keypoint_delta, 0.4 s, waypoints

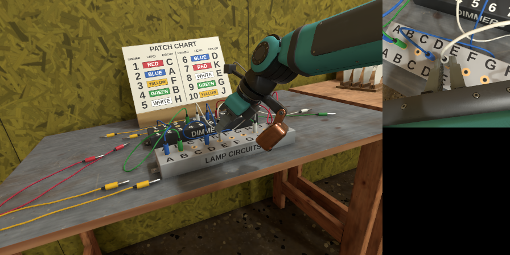R 61 219 547, -51 76 40, 62 0 79, 12. Camera 312, -4 36 93, 99 11 0

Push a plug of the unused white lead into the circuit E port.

R500512500508501509493501490
